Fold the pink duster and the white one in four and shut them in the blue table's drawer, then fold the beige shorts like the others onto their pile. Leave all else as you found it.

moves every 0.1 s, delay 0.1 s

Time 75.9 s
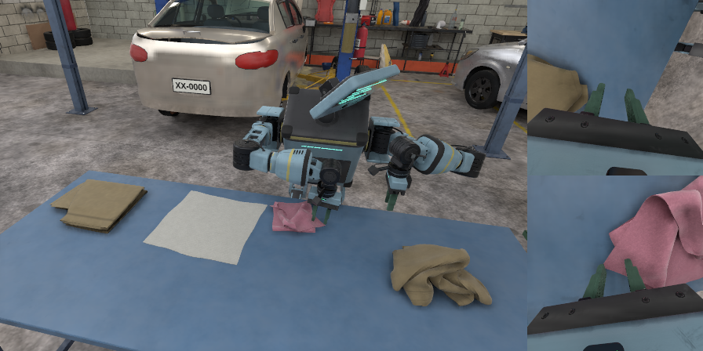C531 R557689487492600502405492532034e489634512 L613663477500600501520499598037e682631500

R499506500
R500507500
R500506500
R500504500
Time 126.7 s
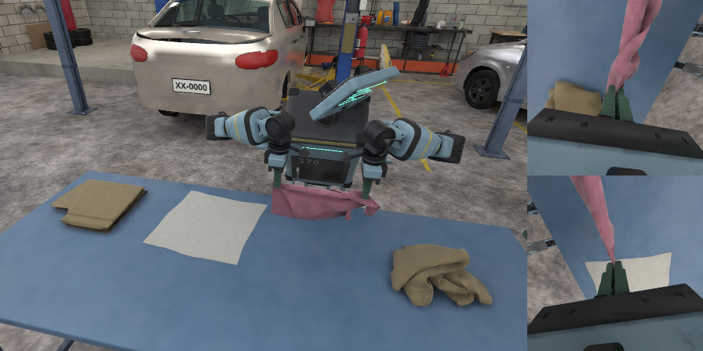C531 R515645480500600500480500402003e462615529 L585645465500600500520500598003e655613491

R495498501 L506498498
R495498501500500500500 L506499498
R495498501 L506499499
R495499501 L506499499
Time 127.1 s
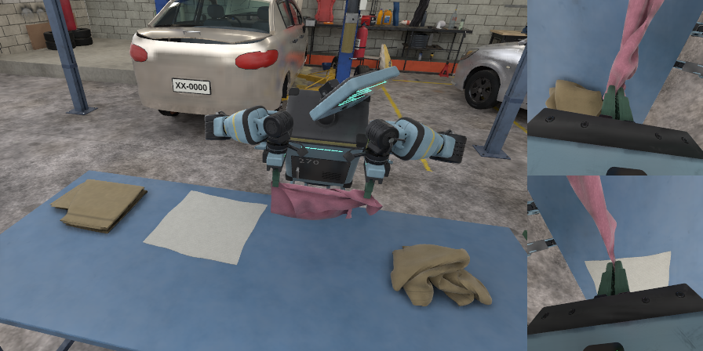C531 R514644480501600499480500402003e461615530 L587645465499600500520500598003e656614491

L505499498
R496499501
L504500499
hold
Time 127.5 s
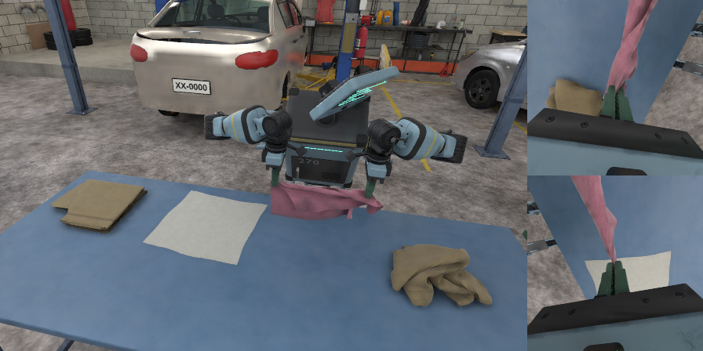C531 R514644480501600499480500402003e460615530 L587644464498600500520500598003e656614491

hold
hold
hold
hold
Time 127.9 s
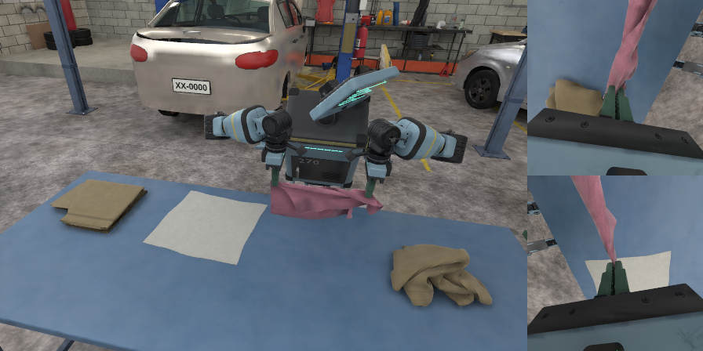C531 R514644480501600499480500402003e460615530 L587644465498600500520500598003e656614491

hold
hold
hold
hold
hold
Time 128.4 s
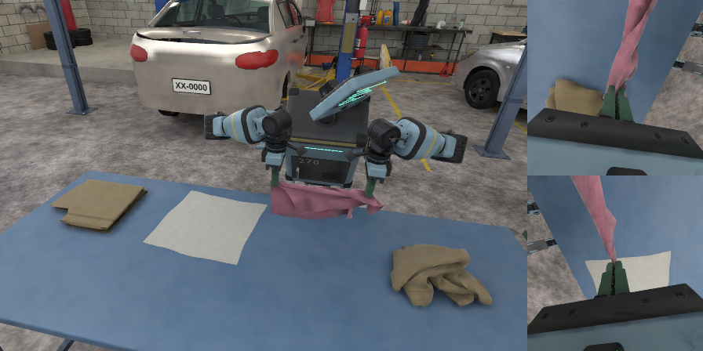C531 R514644480501600499480500402003e460615530 L587644465498600500520500598003e656614491

R497500500
R500499499 L501499499
R504498498e506493498 L499498500
R507497498e507494497 L498497500
R508496498e507496496 L497497501500500499510
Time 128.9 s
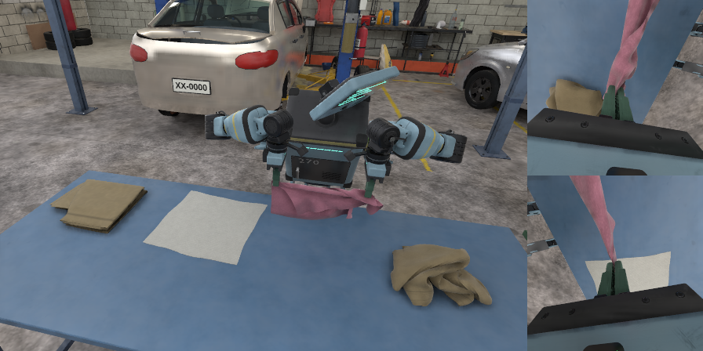C531 R515644480501600500480500402003e461614530 L587644465499600500520500598003e656613491

R506496498500499501500 L498498501500500499504
R504494497499498501500 L500499500500500499510
R506489494497496501500 L502498499
R509483492495493502500 L504496499500500500533
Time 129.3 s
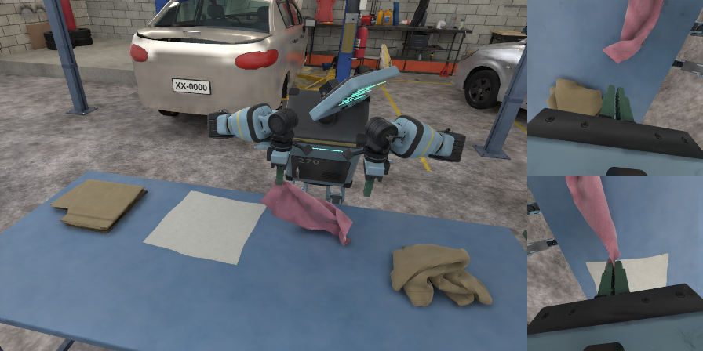C531 R518641478499600499482498402003e465612528 L586643465500600501520499598016e654612491

R512478489493491503500 L506495499
R514474487492489503500 L507495498500500500517
R515472487491488504500 L508496498
R514472488491487504500 L508498498
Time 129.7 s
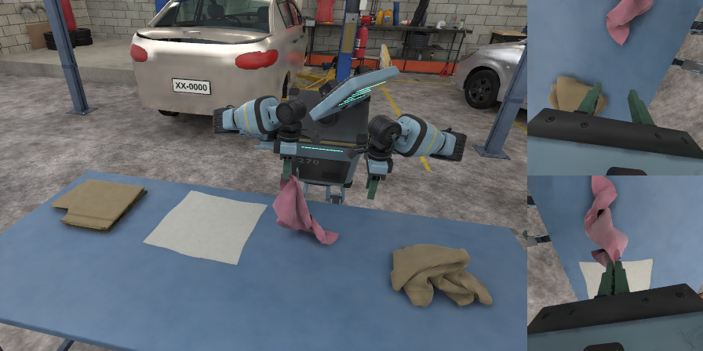C531 R523633474497599490494489401003e470607527 L589641464500600501520499598050e656612492

R513473489491488504500 L509500499
R512473489491488504500 L509500499
R511474490491489506500 L509500499
R510475491490490507500 L509500499
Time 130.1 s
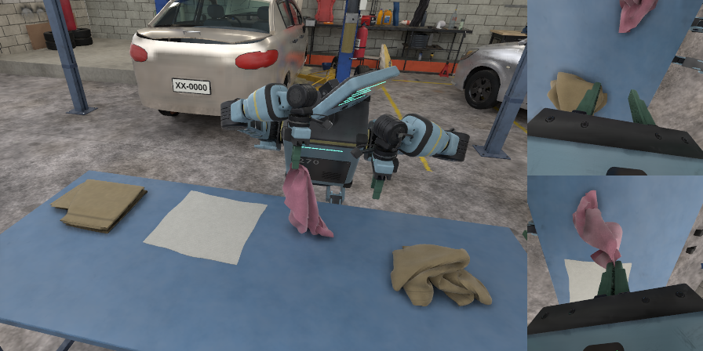C531 R529621470495597476513477404003e477601527 L592641464500600501520499598050e658613493

R510475491489491508500 L509500500e509498504
R510475491489491508500 L509500501
R510476492490491508500 L510500501
R509476492490492508500 L510500501
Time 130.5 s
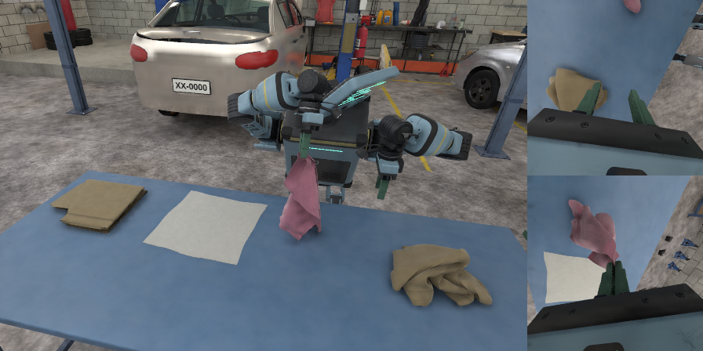C531 R533610466489591460530464412003e483595529 L596641464500600500520499598050e662612494

R509476492490491508500 L510500501
R508477493490491508500 L510500502
R507478494489491507500 L510500502
R506480495490492507500 L510500502
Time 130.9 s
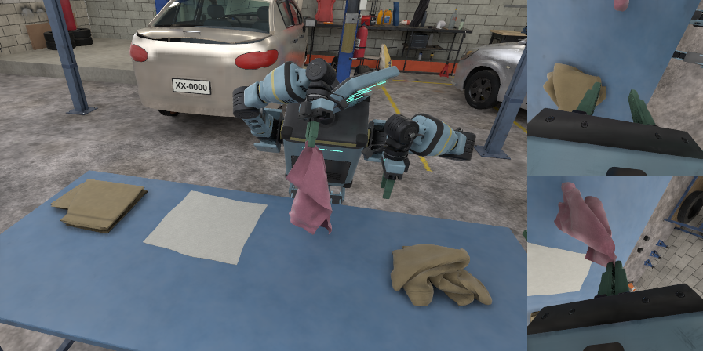C531 R537600463486582445545456423003e488591531 L601641465500600500520499598050e666613495

R505482496492493506500 L509500502
R505486497493494505500 L507500501
R503491498495496503500 L505500501
R501495499497498502500 L503500501
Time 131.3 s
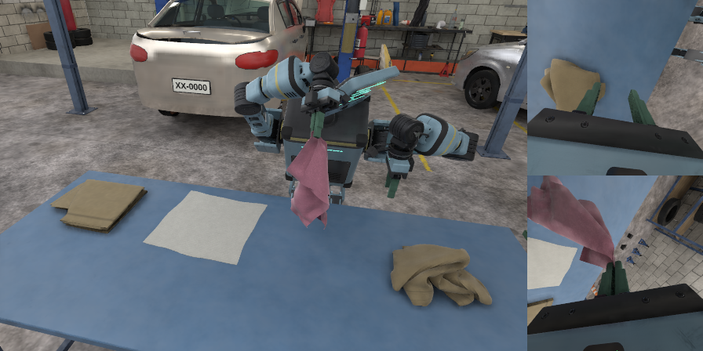C531 R540592462486572432558450435003e488588533 L605641466500600500520499598050e669614497

R500498499
hold
hold
R500500500
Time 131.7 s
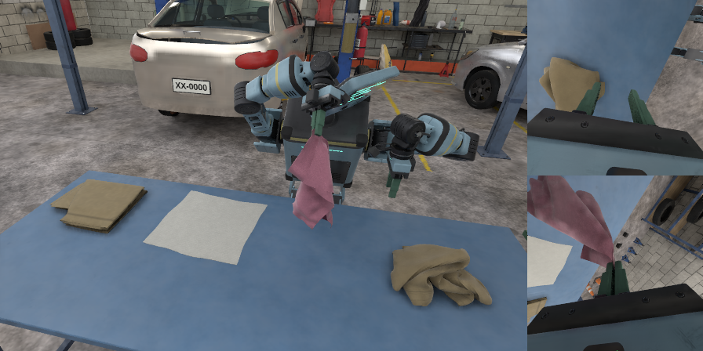C531 R540591461486571431559450437003e488588533 L605641466500600501520499598050e670614497

hold
hold
hold
hold
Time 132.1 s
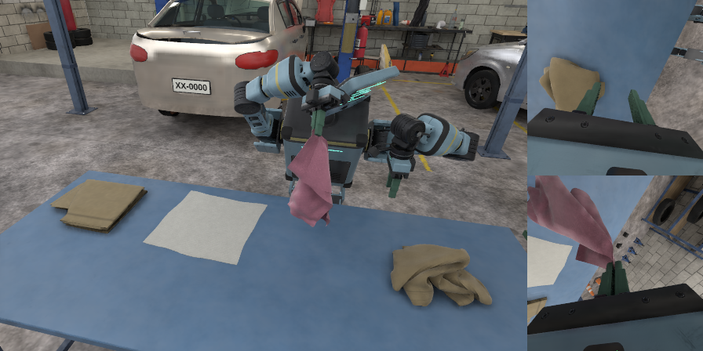C531 R540591461486571431559450437003e488588533 L605641466500600501520499598050e670614497

hold
hold
hold
hold
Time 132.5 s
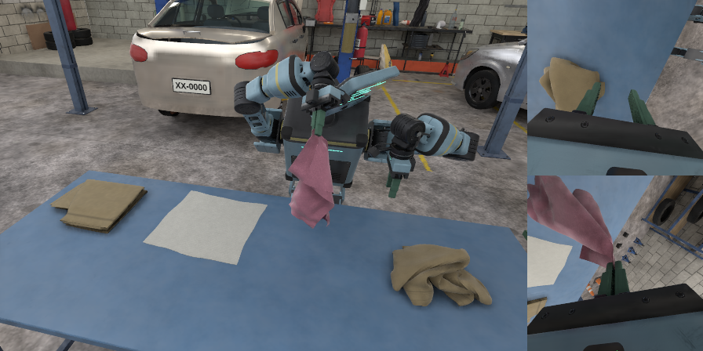C531 R540591461486571431559450437003e488588533 L605641466500600501520499598050e670614497

hold
hold
hold
hold
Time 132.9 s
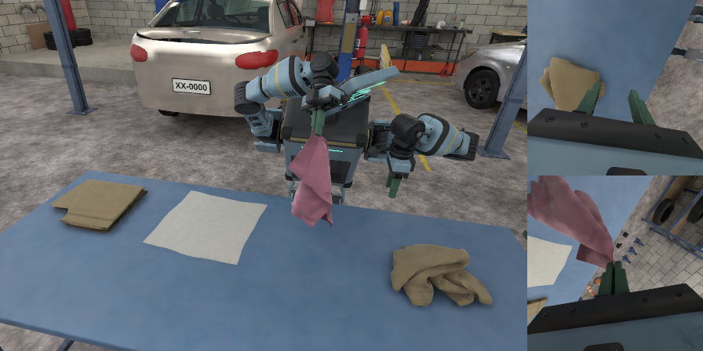C531 R540591461486571431559450437003e488588533 L605641466500600501520499598050e670614497

hold
hold
hold
hold
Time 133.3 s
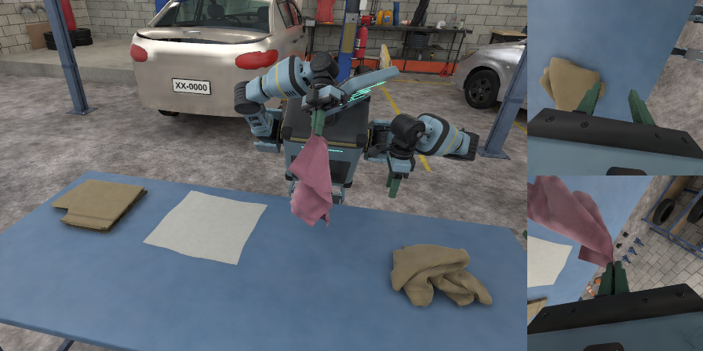C531 R540591461486571431559450437003e488588533 L605641466500600501520499598050e670614497

hold
hold
hold
hold
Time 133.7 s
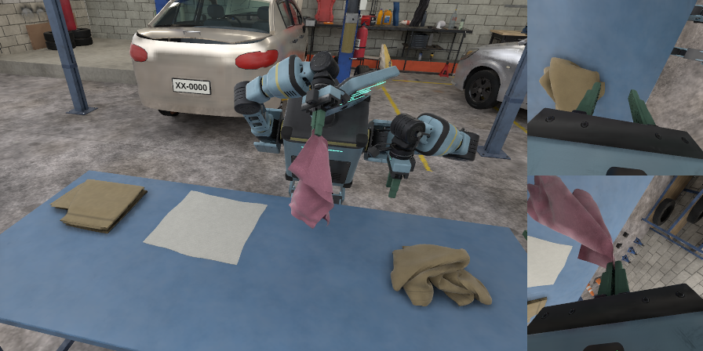C531 R540591461486571431559450437003e488588533 L605641466500600501520499598050e670614497

hold
hold
hold
hold
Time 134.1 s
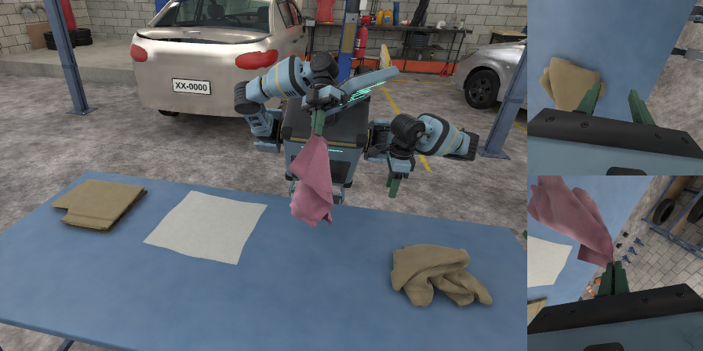C531 R540591461486571431559450437003e488588533 L605641466500600501520499598050e670614497

hold
hold
hold
hold
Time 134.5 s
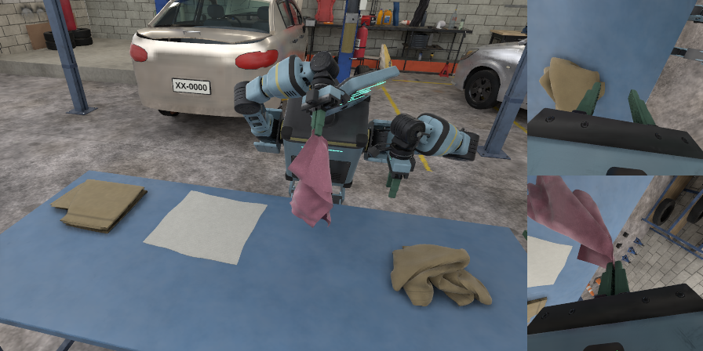C531 R540591461486571431559450437003e488588533 L605641466500600501520499598050e670614497

hold
hold
hold
hold
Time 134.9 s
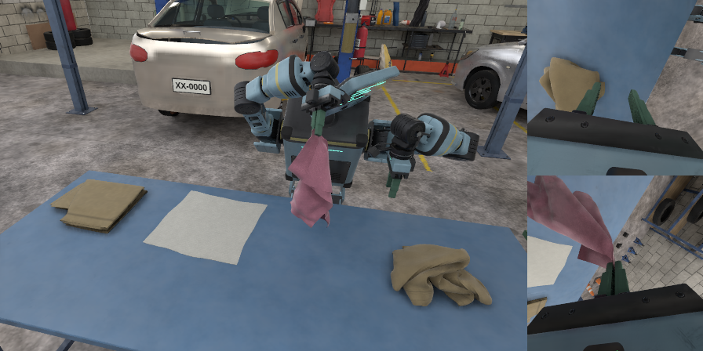C531 R540591461486571431559450437003e488588533 L605641466500600501520499598050e670614497

hold
hold
hold
hold
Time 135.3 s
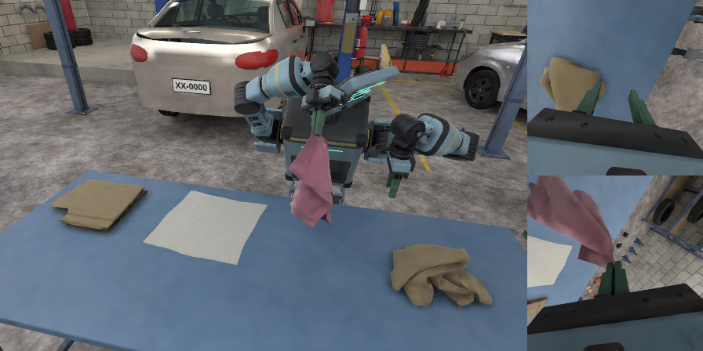C531 R540591461486571431559450437003e488588533 L605641466500600501520499598050e670614497

hold
hold
hold
hold
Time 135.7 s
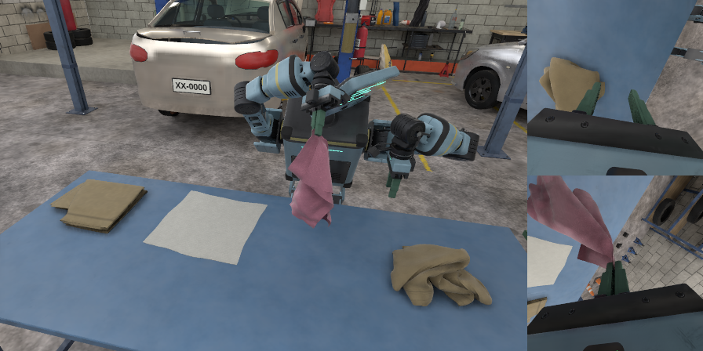C531 R540591461486571431559450437003e488588533 L605641466500600501520499598050e670614497

hold
hold
hold
hold
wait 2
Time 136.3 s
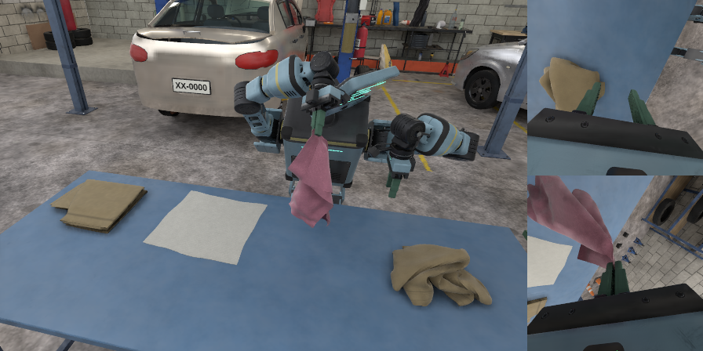C531 R540591461486571431559450437003e488588533 L605641466500600501520499598050e670614497

hold
hold
hold
hold
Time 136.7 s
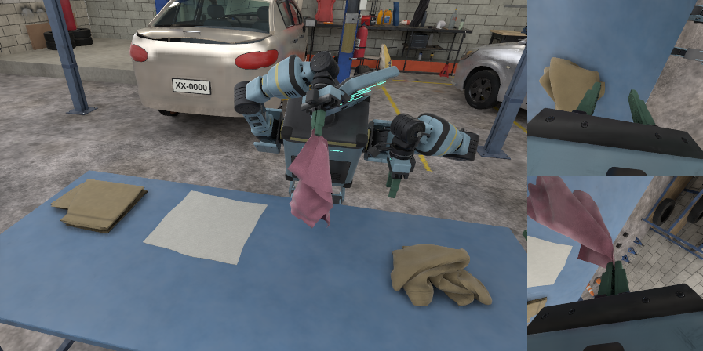C531 R540591461486571431559450437003e488588533 L605641466500600501520499598050e670614497

hold
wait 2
R500501503502500500500
R501502507504499499500
R502504513507499498500
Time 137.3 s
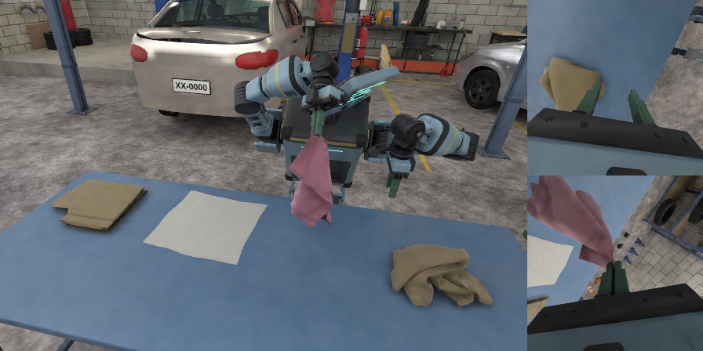C531 R540591463486573433559451436003e488588533 L605641466500600501520499598050e670614497

R502506518510500497500e501497503
R502507521512500497500
R502508522513500497500
R503508521513500497500
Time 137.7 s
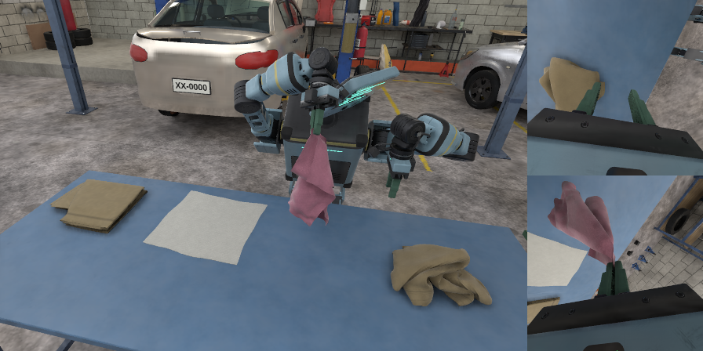C531 R541594470489582443558459429003e488587534 L605641466500600501520499598050e670614497

R503507519512500497500
R502505514509500498500
R501504509506500498500
R500504503
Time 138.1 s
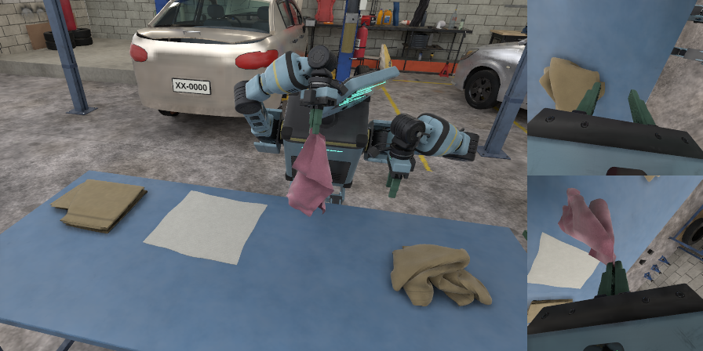C531 R541596477491590457557469424003e488587534 L605641466500600501520499598050e670614497

R498506497501500500500
R497511492
R497515488
R496521483
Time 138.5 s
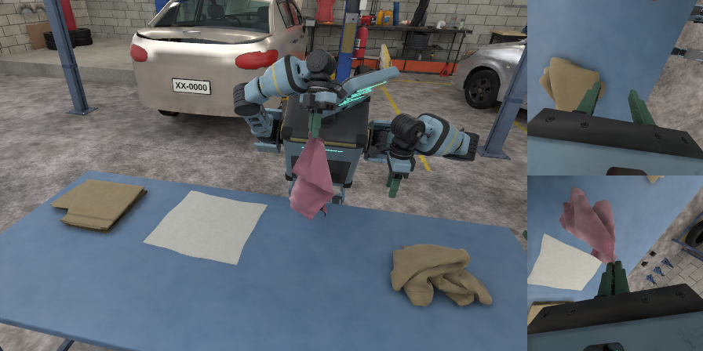C531 R540601475492591458557470423003e487590532 L605641466500600501520499598050e670614497

R495525480
R494528478
R494528478
R494528478498500500500
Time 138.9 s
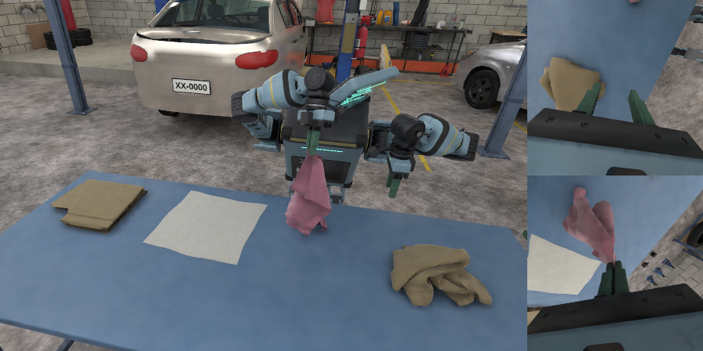C531 R539612465492591458557470423003e485596527 L605641466500600501520499598050e670614497

R494529478498500501500
R494528479498500501500
R494528479498500501500
R494529478498500500500
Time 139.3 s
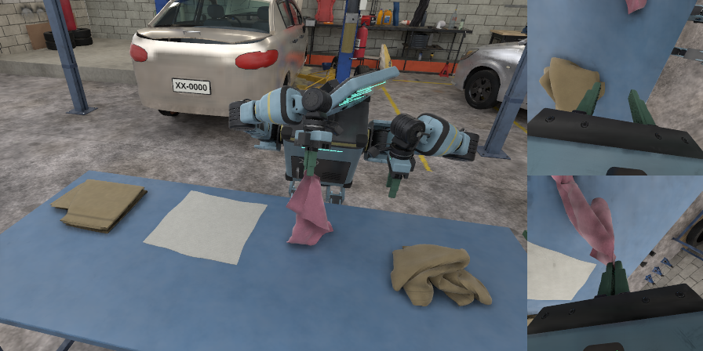C531 R537623457491589456557468424003e484601524 L605641466500600501520499598050e670614497

R494529478498500500500
R494529479498500501500
R494528479497500501500
R494529479
